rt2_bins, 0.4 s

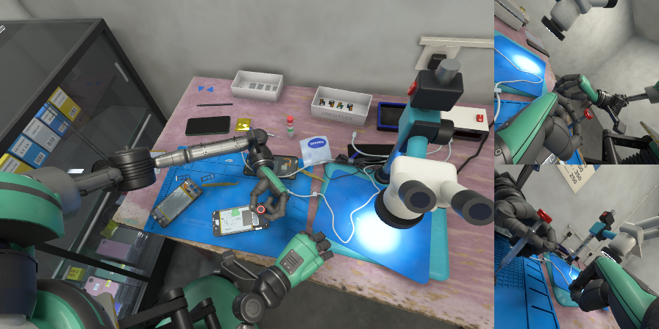R 495 46 50, 61 10 -79, 76 24 61, 0, tips 13 40 123, 21 48 125, 4 50 125, -12 51 122, -28 53 109. L 410 145 82, -81 -57 -15, -58 82 3, 0, tips 18 -38 106, 19 -54 107, 7 -45 63, -10 -43 56, -22 -41 51. Camera 362 -77 694, 13 52 -84, 88 -45 -15

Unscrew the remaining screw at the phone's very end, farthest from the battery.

0 128 128 128 128 128 128 254 128 128 128 128 128 128 128 128 128 128 128 128 128 128 128 127 128 125 128 128 128 255 128 128 128 128 128 128 128 128 128 128 128 128 128 128 128
